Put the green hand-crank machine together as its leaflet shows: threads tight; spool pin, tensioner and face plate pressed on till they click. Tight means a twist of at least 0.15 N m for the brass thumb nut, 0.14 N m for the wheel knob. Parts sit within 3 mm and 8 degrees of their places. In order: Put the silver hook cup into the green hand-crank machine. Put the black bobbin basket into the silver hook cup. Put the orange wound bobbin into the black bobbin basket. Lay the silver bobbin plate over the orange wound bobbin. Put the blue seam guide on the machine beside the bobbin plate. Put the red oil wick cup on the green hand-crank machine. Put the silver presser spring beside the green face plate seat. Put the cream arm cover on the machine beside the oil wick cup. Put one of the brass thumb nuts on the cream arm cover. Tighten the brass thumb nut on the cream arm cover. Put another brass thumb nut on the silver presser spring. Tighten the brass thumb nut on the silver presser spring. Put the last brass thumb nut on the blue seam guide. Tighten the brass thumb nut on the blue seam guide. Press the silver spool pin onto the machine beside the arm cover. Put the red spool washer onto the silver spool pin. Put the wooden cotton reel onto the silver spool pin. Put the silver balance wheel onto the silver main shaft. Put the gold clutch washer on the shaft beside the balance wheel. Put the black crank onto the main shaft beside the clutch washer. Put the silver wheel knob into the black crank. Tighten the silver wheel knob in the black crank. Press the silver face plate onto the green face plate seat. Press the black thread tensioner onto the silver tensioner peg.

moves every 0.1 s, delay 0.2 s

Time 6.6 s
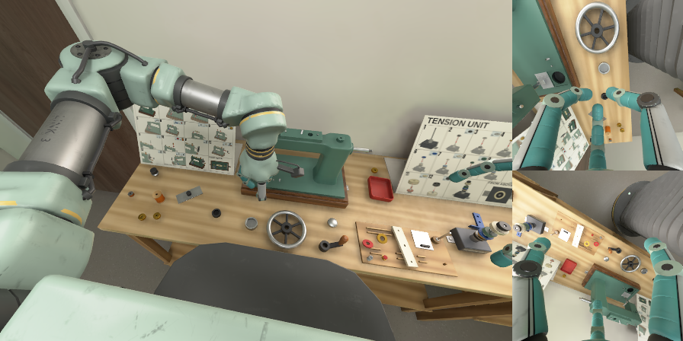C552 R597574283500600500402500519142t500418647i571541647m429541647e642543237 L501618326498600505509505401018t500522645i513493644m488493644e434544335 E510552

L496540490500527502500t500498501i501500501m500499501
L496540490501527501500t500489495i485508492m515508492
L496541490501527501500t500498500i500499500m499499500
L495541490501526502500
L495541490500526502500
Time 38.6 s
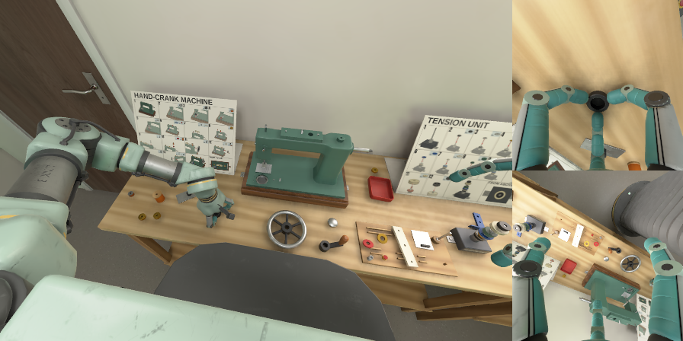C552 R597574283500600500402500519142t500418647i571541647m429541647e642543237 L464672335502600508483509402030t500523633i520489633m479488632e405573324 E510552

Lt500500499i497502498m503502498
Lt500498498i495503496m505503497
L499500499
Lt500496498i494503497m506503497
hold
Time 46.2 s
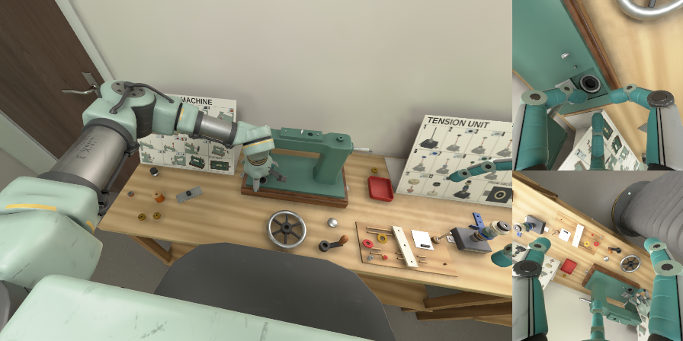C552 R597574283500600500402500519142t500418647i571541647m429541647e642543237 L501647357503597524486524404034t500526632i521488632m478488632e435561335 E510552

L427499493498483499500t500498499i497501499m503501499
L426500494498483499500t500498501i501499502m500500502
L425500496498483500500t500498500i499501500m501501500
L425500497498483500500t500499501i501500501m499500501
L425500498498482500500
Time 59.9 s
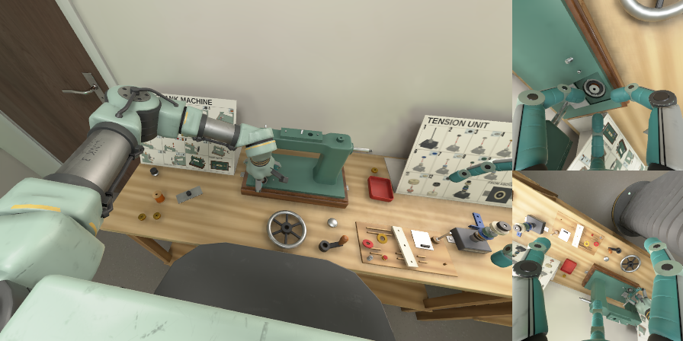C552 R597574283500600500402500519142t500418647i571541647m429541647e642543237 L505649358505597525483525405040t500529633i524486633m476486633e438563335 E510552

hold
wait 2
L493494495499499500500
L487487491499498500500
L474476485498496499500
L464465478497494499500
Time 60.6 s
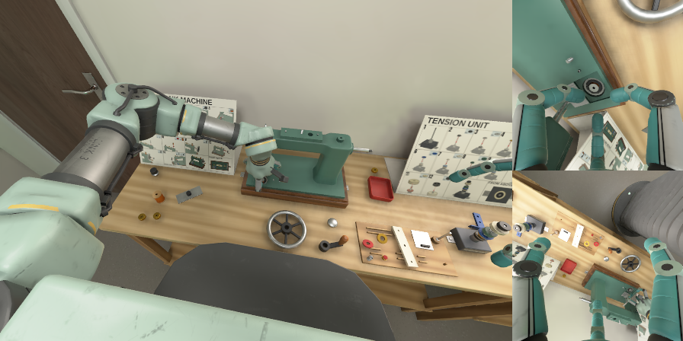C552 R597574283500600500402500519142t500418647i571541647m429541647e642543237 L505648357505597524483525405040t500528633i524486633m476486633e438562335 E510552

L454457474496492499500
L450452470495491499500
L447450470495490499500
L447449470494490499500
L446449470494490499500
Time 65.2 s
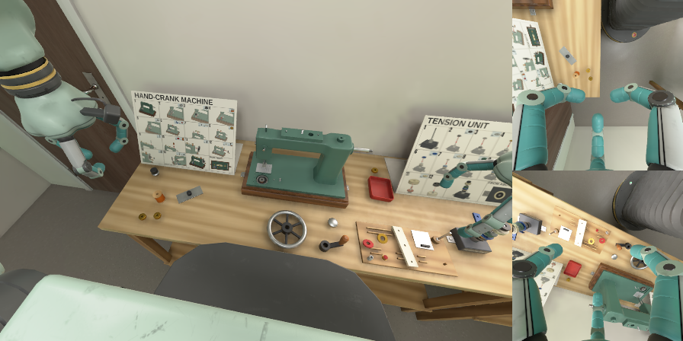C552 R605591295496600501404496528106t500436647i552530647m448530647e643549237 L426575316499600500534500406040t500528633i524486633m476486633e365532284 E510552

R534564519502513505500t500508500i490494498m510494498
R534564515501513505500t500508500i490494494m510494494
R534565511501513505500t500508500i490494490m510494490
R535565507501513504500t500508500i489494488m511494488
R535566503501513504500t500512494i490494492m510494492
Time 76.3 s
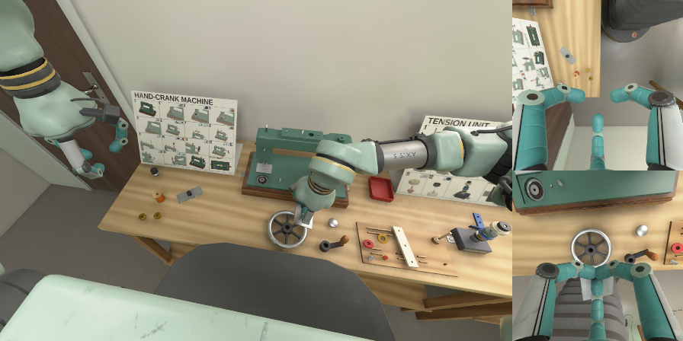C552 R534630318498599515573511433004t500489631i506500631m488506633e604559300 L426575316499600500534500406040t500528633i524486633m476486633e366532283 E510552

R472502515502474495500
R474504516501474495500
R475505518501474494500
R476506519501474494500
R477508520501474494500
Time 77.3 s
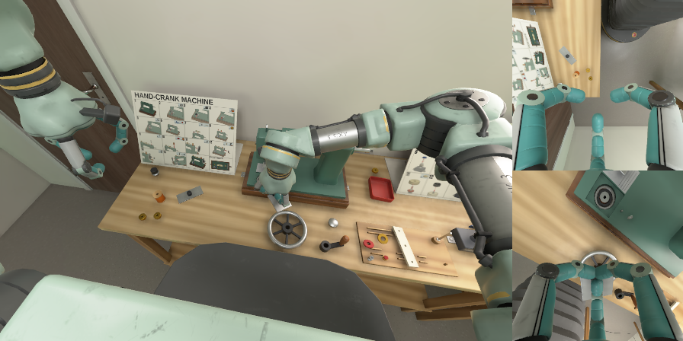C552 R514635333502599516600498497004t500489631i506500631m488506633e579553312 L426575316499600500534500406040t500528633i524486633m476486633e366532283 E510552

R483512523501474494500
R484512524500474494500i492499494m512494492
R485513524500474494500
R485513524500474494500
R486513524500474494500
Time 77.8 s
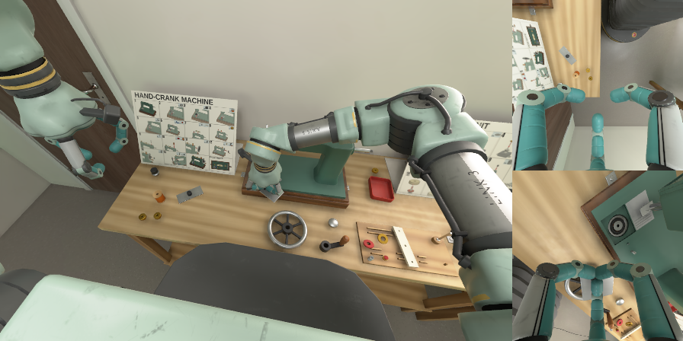C552 R507641343505598518594490532004t500489631i506500631m488506633e568554314 L426575316499600500534500406040t500528633i524486633m476486633e366532283 E510552

R486513524500474494500
R487513524500475494500
R488514523499476495500
R490514521500480495500
R494515518500485497500
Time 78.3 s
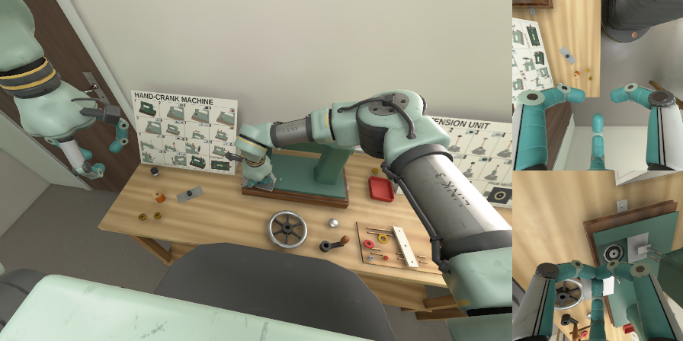C552 R502646353507598519577483562004t500489631i506500630m488506633e557556315 L426575315499600500534500406040t500528633i524486633m476486633e366532283 E510552

R497512513500491498500
Rm512493491
L502498498
hold
R500499499
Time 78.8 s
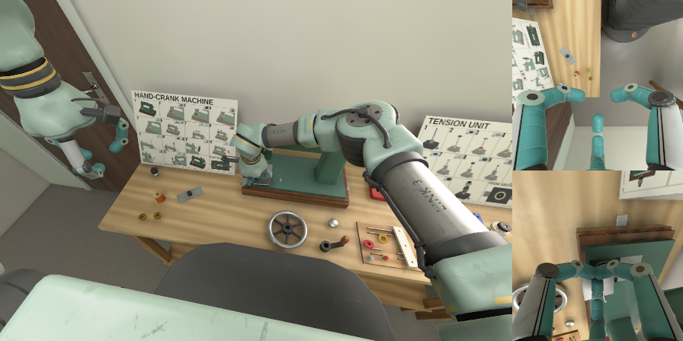C552 R500652359508598519565481574004t500489631i506500630m488506633e550561315 L426575315499600500534500406040t500528633i524486633m476486633e366532283 E510552

hold
hold
R501498499
Ri491500494
R501499500
R501500500
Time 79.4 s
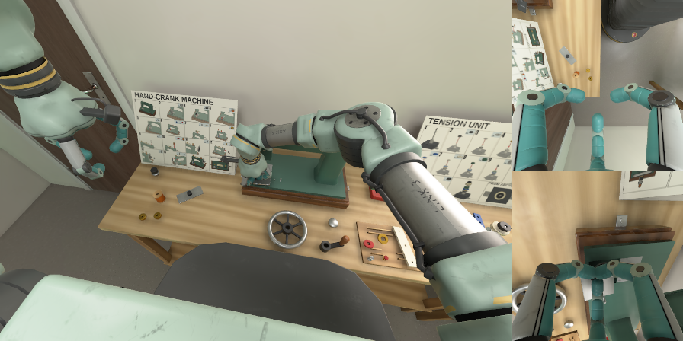C552 R500652359508598519564481574004t500489631i506500630m488506633e549562315 L426575315500600500534500406040t500528633i524486633m476486633e366532283 E510552

hold
hold
hold
hold
Rm511492491
hold
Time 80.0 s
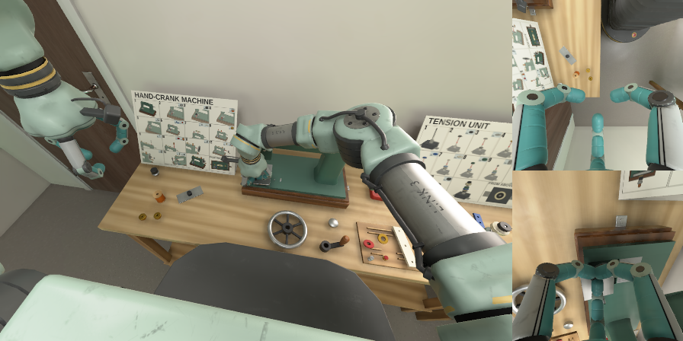C552 R500653360508598519564481574004t500489631i506500630m488506633e549562315 L426575315499600500534500406040t500528633i524486633m476486633e366532283 E510552

hold
hold
hold
R503498498
hold
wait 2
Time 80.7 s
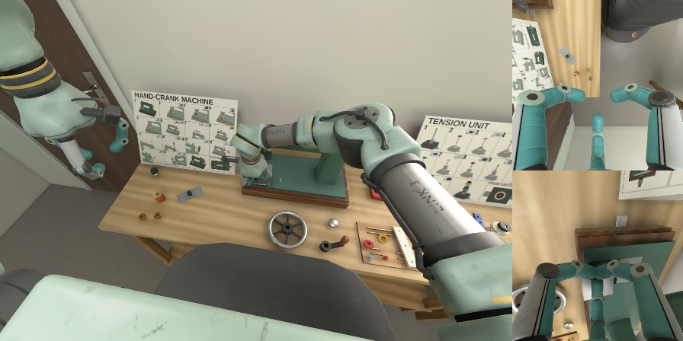C552 R500653360508598519564481574004t500489631i506500630m488506633e549562315 L426575315500600500534500406040t500528633i524486633m476486633e366532283 E510552

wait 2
R501500500501500500500
R501502502502500499500
R502503503
R502503504502500499500
R502503504502500500500
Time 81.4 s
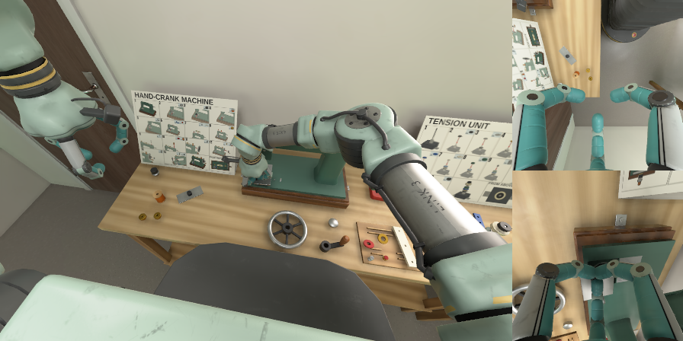C552 R500653360508598520564480574004t500489631i506500630m488506633e549562315 L426575315499600500534500406040t500528633i524486633m476486633e366532283 E510552

R501504504502500500500
R502504504502501500500
R502505503502501500500
R502505502
R501505500
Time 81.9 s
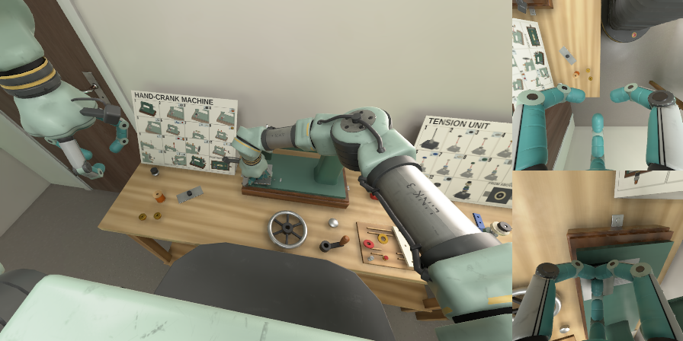C552 R501655362508597522564478573004t500489631i506500630m488506633e548564315 L426575315500600500534500406040t500528633i524486633m476486633e366532283 E510552

R500504500501500500500
hold
R499501499
R499500499i491501494
R498500499
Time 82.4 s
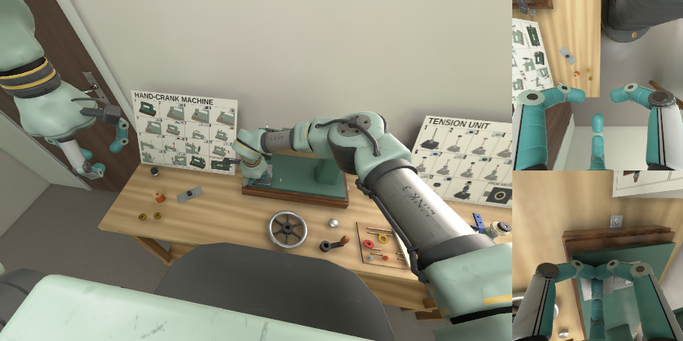C552 R501657363509597523565477572004t500489631i506500630m488506633e547566314 L426575315499600500534500406040t500528633i524486633m476486633e366532283 E510552

hold
R499500498501500501500
R501499498501500503500
R501499498
R501499498501500504500i491501495m511491491
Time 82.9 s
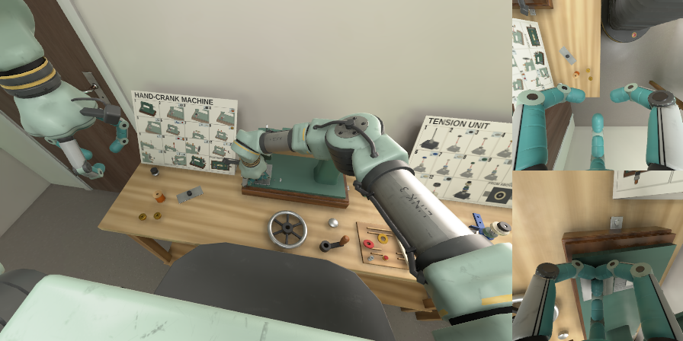C552 R500658363509597523565477572004t500489631i506500630m488506633e546567314 L426575315499600500534500406040t500528633i524486633m476486633e366532283 E510552

hold
hold
hold
hold
Rt500503498i495500497m507495495
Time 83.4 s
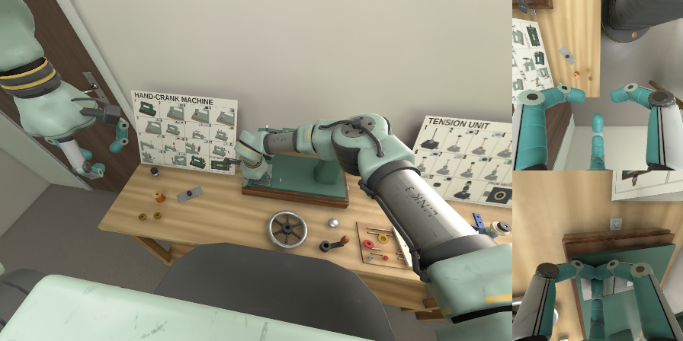C552 R500658363505597525566478572004t500489631i506500630m488506633e549567314 L426575315499600500534500406040t500528633i524486633m476486633e366532283 E510552

Rt500501500i499500500m501499500
Rt500499500i501501500m499500500
Rt500497500i502501500m498501500
R501499499t500496500i503502500m497501500
Ri503502500m497501500
Ri503501500m497501500
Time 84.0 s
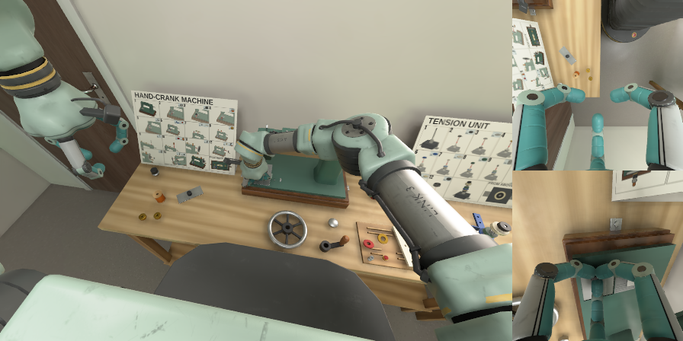C552 R500658363505597525566479572008t500487631i508501631m486508633e549567314 L426575315500600500534500406040t500528633i524486633m476486633e366532283 E510552

hold
Rt500499500m499501500
hold
R501498498
R501496497
R500491494t500492502i508506501m495503500
R500482489500500500500t500487502i513510501m492505499
R499475486i512510502
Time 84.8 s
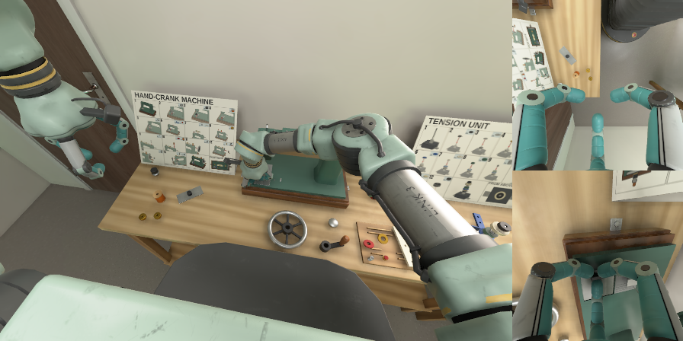C552 R500658363504597524566479572014t500485631i511502631m483509633e550567314 L426575315499600500534500406040t500528633i524486633m476486633e366532283 E510552

R499473484m496503500
R499477486
hold
R500492495
Ri500501500
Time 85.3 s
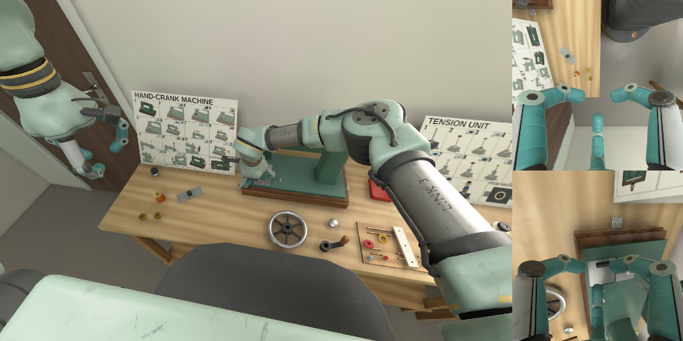C552 R499650359504597525566479572040t500472633i524513633m476514633e552560315 L426575315499600500534500406040t500528633i524486633m476486633e366532283 E510552

hold
hold
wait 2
R504495492
R508491485
R516482473499500500500
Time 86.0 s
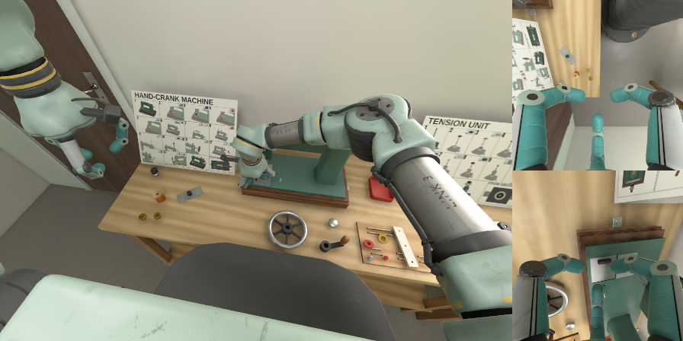C552 R499649358505597524566479572040t500472633i524514633m476514633e553558315 L426575315499600500534500406040t500528633i524486633m476486633e366532283 E510552

R524475462
R532468454498500500500
R538465449497500500500
R542462450496500501500
R545461451496500501500
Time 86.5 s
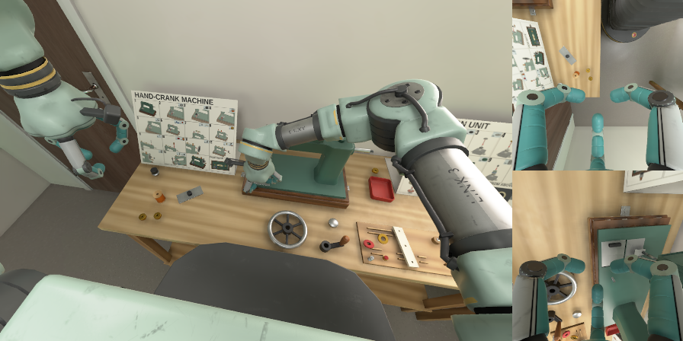C552 R505642348504597524566479572040t500472633i524514633m476514633e562551315 L426575315500600500534500406040t500528633i524486633m476486633e366532283 E510552

R548460455496500501500
R550460457496500500500
R552460460495500500500
R554460462495500500500
R555460465495500500500
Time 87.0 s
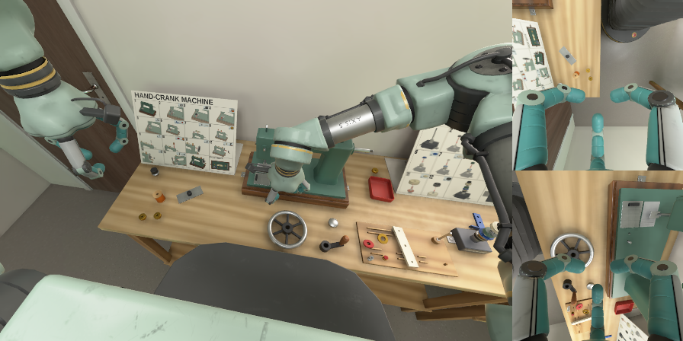C552 R522628330503598520566483573040t500472633i524514633m476514633e581537310 L426575315500600500534500406040t500528633i524486633m476486633e366532283 E510552

R557460467495500500500
R557461468495501500500
R558461469496501501500
R558461469496500501500
R558461469496500501500
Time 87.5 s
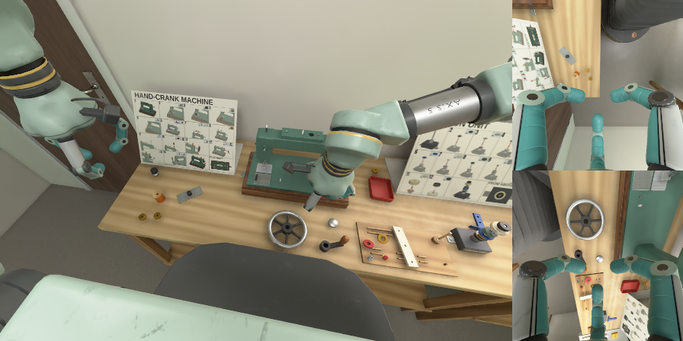C552 R543612316503599514566488574040t500472633i524514633m476514633e603524296 L426575316500600500534500406040t500528633i524486633m476486633e366532283 E510552

R557461468495500500500
R556461468495500500500
R556460467496500500500
R556460467496500500500
R556461466496500500500
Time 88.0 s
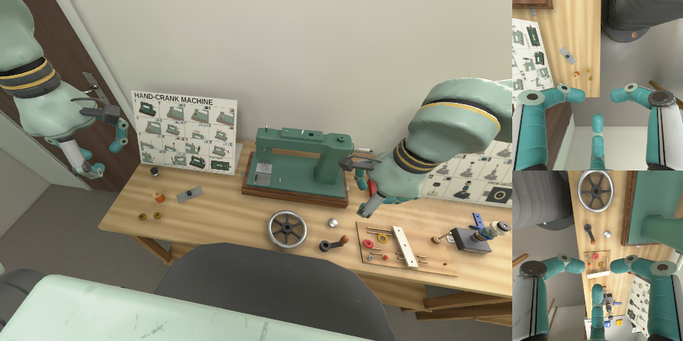C552 R564598304502600509566492575040t500472633i524514633m476514633e624517270 L426575316500600500534500406040t500528633i524486633m476486633e366532283 E510552

R555461466495500500500e530516431
R553462466495500501500e524522437
R549464467e519527447
R540471473496500500500e514523461
R529478480
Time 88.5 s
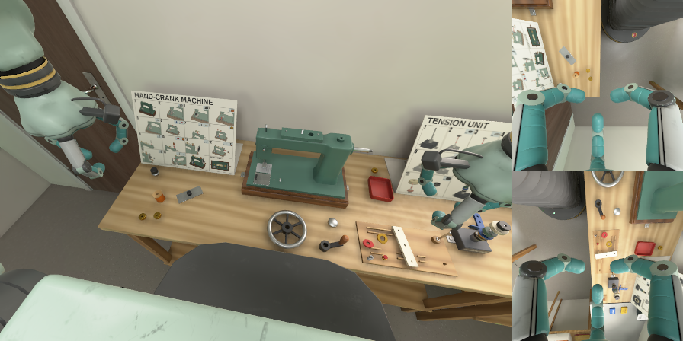C552 R586583291500600504566497575040t500472633i524514633m476514633e637520241 L426575316500600500534500406040t500528633i524486633m476486633e366532284 E510552

R517486488
hold
hold
hold
hold
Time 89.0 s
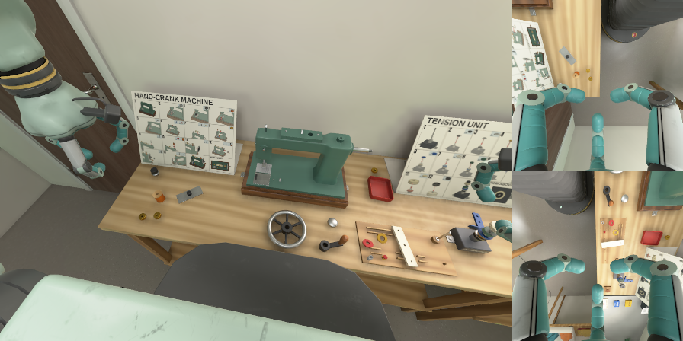C552 R597575284500600501566500575040t500472633i524514633m476514633e640527230 L426575316499600500534500406040t500528633i524486633m476486633e365532284 E510552

hold
B500497499
B500490497
B501479493
B501468489
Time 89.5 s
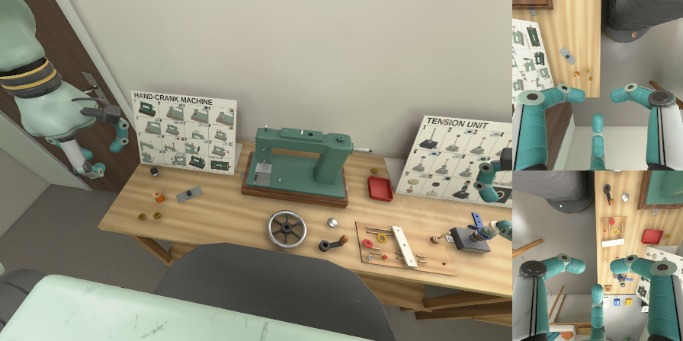C552 R597574284501600500566499575040t500472633i524514633m476514633e641527230 L426575316500600500534500406040t500528633i524486633m476486633e366532284 E510552

B501457485
B501449482
R505500497 B502443480
B502439478
B502436478
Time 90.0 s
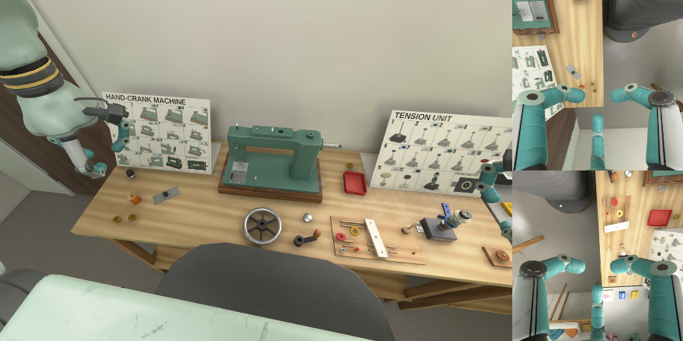C552 R598575283500600500566500575040t500472633i524514633m476514633e639528230 L427575316499600500534500406040t500528633i524486633m476486633e363531284 E510552

B501436478
B501439479
B501444480
B502450482
B501458485
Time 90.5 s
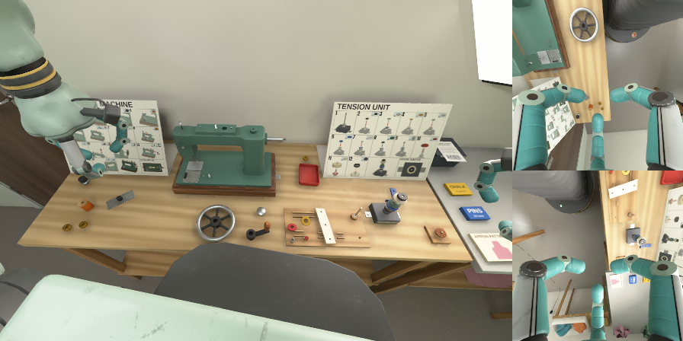C552 R597575283500600500566500575040t500472633i524514633m476514633e637527231 L425575316499600500534500406040t500528633i524486633m476486633e361532283 E510552

B501468489
B501479493
B501490497
B502493497
B504487495
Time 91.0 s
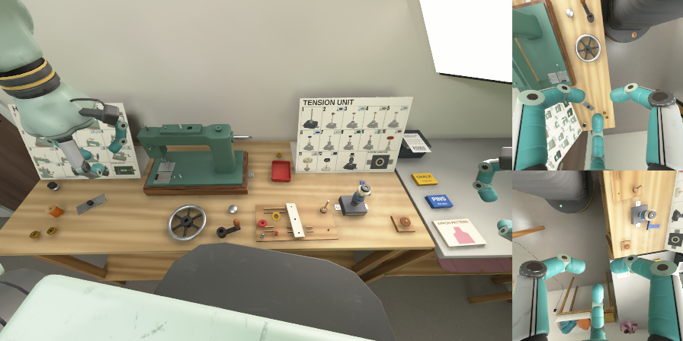C552 R596575284500600500566500575040t500472633i524514633m476514633e638527231 L425575316499600500534500406040t500528633i524486633m476486633e362533284 E510552

B508475491
B512464487
B515454483
B517446480
B518441479
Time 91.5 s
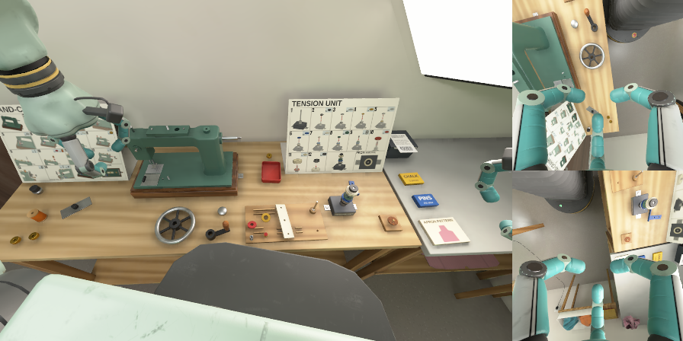C552 R599574284501600500566499575040t500472633i524514633m476514633e642528230 L427575316500600500534500406040t500528633i524486633m476486633e367532284 E510552

B519438478
B519438477
B519439477
B518443479
B516449481
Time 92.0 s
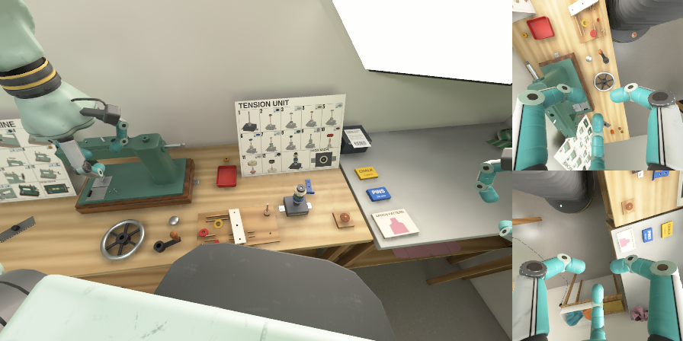C552 R597575283500600500566500575040t500472633i524514633m476514633e637527230 L426575316499600500534500406040t500528633i524486633m476486633e361532282 E510552

R499499499 B513457484
B511466487
B508476492
B504488496
hold
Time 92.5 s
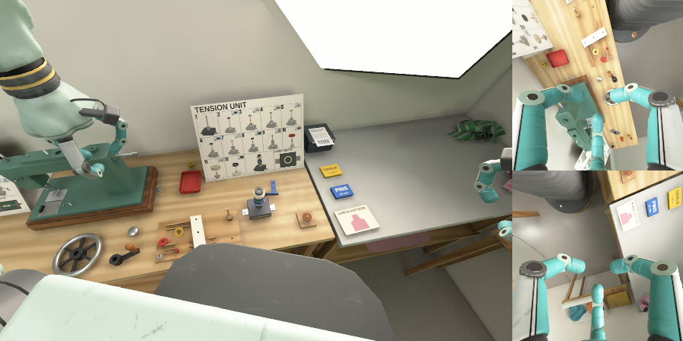C552 R596575283500600500566500575040t500472633i524514633m476514633e637527230 L425574316499600500534500406040t500528633i524486633m476486633e361532283 E510552

hold
hold
hold
hold
hold
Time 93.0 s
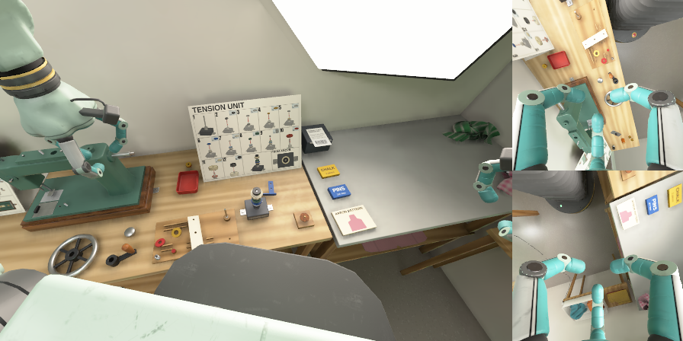C552 R597574283501600500566499575040t500472633i524514633m476514633e642527230 L426575316500600500534500406040t500528633i524486633m476486633e367532284 E510552

hold
hold
hold
hold
hold
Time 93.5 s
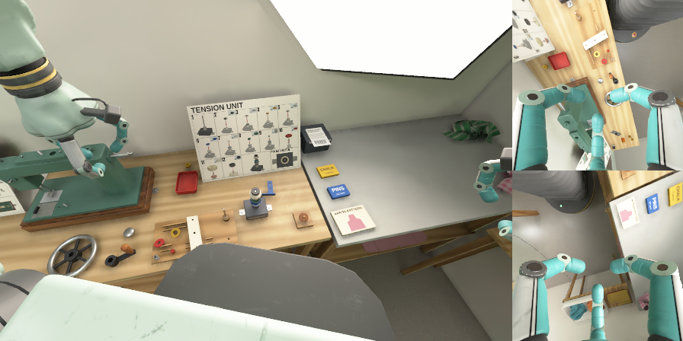C552 R597575284500600500566500575040t500472633i524514633m476514633e640527230 L426575316499600500534500406040t500528633i524486633m476486633e365532284 E510552

hold
hold
E511498
E535493
E569486
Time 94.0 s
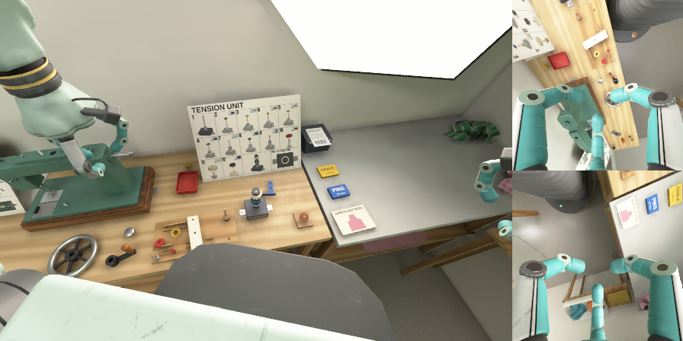C552 R597575283500600500566500575040t500472633i524514633m476514633e640527229 L426575316499600500534500406040t500528633i524486633m476486633e366532284 E510552

E603479
E628475
E639472
E635473
E616477
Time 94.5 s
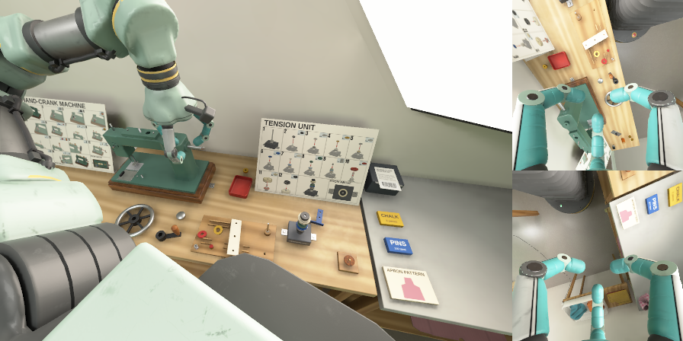C547 R610576236500600500592500540040t500472633i524514633m476514633e627529168 L469577338499600500491500400040t500528633i524486633m476486633e401534334 E535547

E585483
hold
hold
hold
hold
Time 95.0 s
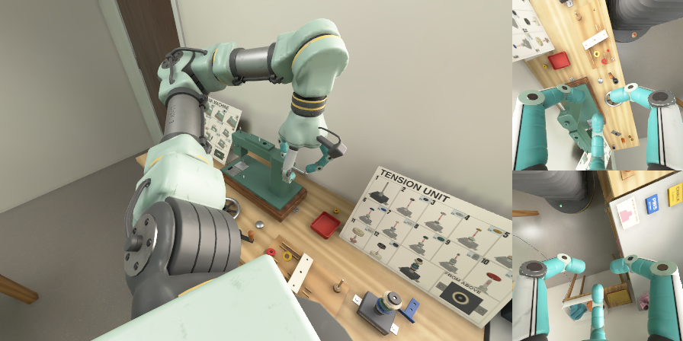C541 R599578180500600500600500491040t500472633i524514633m476514633e581531113 L525579338500600500444500417040t500528633i524486633m476486633e463536367 E564541

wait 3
L505503498t500503500i503499500m497498500
L514508497
L530517494500499500500i502499500
L544525491500498500500
L555532488
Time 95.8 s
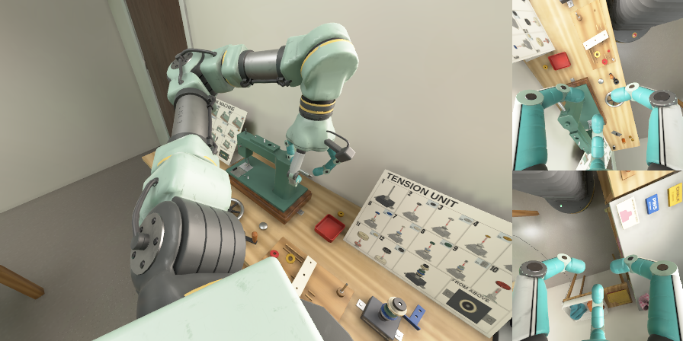C541 R598578179500600500599500489040t500472633i524514633m476514633e580531112 L528580337500600501443500418044t500530633i526485633m474485633e467536368 E565541

L561537486501497500500
L563539484
L564540482501497499500
L563540481500497499500
L562540480500497499500
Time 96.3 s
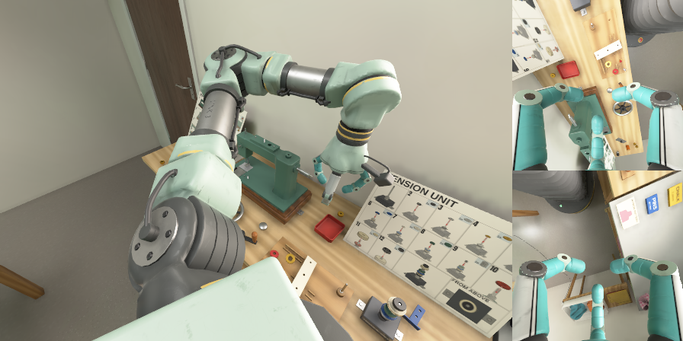C541 R598579179500600500599500489040t500472633i524514633m476514633e579531112 L548592333498600501445500416046t500531633i527485633m473484633e488534368 E565541

L562541479500497499500
L561541477501497499500
L560542475501497499500
L559542473501497499500
L557542471501497499500
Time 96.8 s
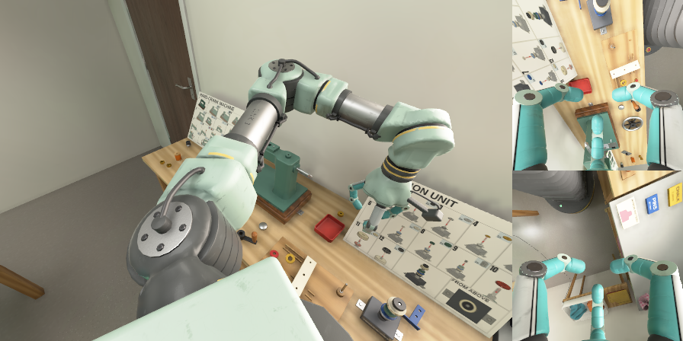C541 R598579179500600500599500489040t500472633i524514633m476514633e579531112 L572608325498600501449500414046t500531633i527485633m473484633e515540363 E565541

L556543469501497499500
L553544467501497499500
L550546466501497500500
L546549464500497499500
L543552463500497499500
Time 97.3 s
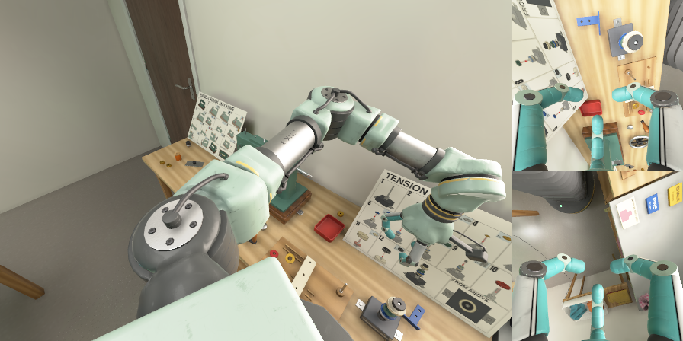C541 R598579178500600500599500489040t500472633i524514633m476514633e579531112 L594625313498600503452501412046t500531633i527485633m473484633e538550350 E565541

L538555463501497499500
L533556463501497499500
L527558465
L522557468501498499500
L515550475501498499500
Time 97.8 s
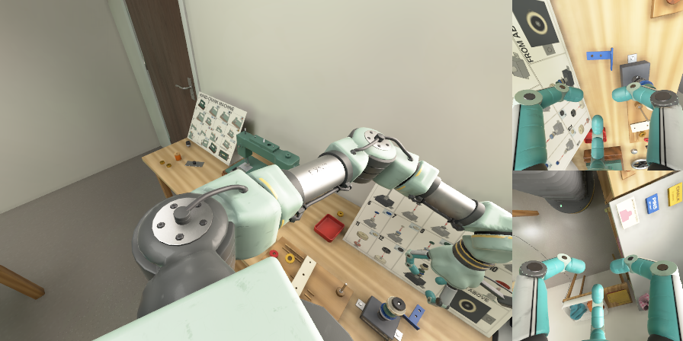C541 R598579179500600500599500489040t500472633i524514633m476514633e578531112 L611646299497600503456502410046t500531633i527485633m473484633e554565331 E565541

L509540483
L504527491500499499500
L501516497
hold
hold
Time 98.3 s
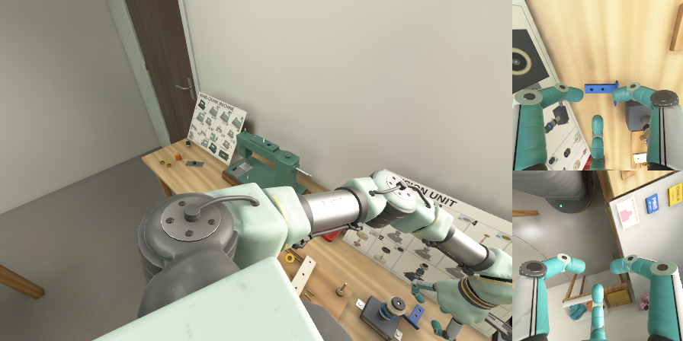C541 R598579179500600500599500489040t500472633i524514633m476514633e578531112 L618665290497600504458502409046t500531633i527485633m473484633e560579316 E565541

hold
hold
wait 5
L498498501
hold
hold
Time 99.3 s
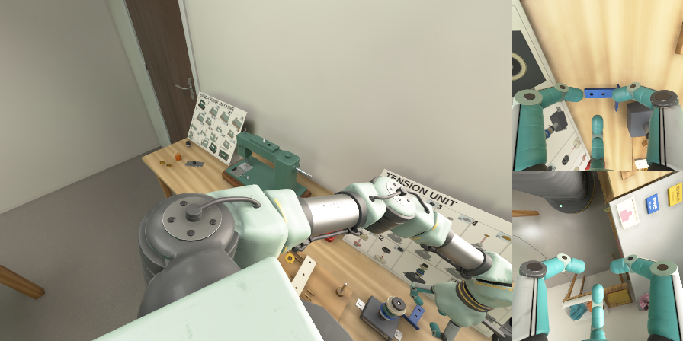C541 R598579179500600500599500489040t500472633i524514633m476514633e579531112 L618667289498600504458502409046t500531633i527485633m473484633e560580315 E565541

hold
L497501501
L497506502
L496513503500499500500
L496520504
L496523503
L497523502
L497518501
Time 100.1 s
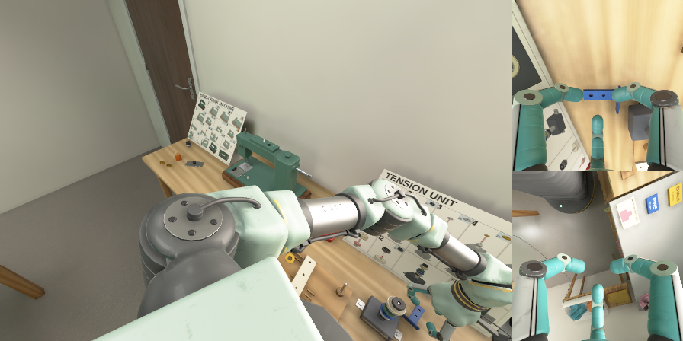C541 R598579179500600500599500489040t500472633i524514633m476514633e579531112 L618670290497600504459502409046t500531633i527485633m473484633e560582314 E565541

L498513500
L498507500
hold
hold
hold
